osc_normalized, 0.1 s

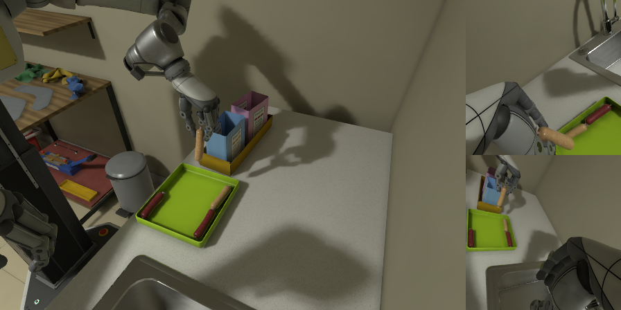R 579 -239 271, 0 0 -100, 70 71 0, 31, tips 15 27 134, 25 74 136, 6 74 135, -11 75 132. L 607 184 197, 0 -6 -100, -100 6 -1, 9, tips 16 -33 134, 17 -68 136, 7 -48 77, -11 -44 68. Base. Camera 929 -298 607, -33 69 -64, 91 42 -1

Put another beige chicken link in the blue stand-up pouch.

[0.000, 0.000, 0.000, 0.000, 0.000, 0.000, 0.41, 0.000, 0.000, 0.000, 0.000, 0.000, 0.000, 0.000, 0.000, 0.000, 0.000, 0.000, 0.000, -0.011, 0.127, 0.047, 0.010, 0.002, -0.004, 0.89, 0.000, 0.000, 0.000, 0.000, 0.000, 0.000, 0.000, 0.000, 0.000, 0.000, 0.000, 0.000, 0.000, 0.000, 0.000]
